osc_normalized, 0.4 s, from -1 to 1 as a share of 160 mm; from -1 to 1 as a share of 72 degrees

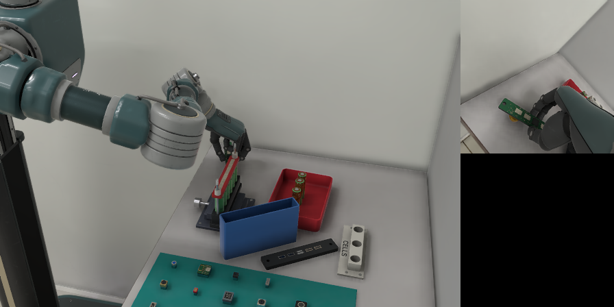R 414 195 837, 1 1 -100, 97 24 1, 16, tips 15 31 124, 24 62 125, 6 63 125, -10 41 58, -21 40 53. Base. Camera 655 -917 1568, -18 83 -54, 98 21 0

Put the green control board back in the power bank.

[-0.001, -0.004, 0.097, 0.000, 0.000, 0.000, 0.97, 0.000, 0.000, 0.000, 0.000, 0.000, 0.000, 0.000, 0.000, 0.000, -0.004, 0.015, -0.011, -0.003, 0.008, -0.008, 0.000, 0.000, 0.000]
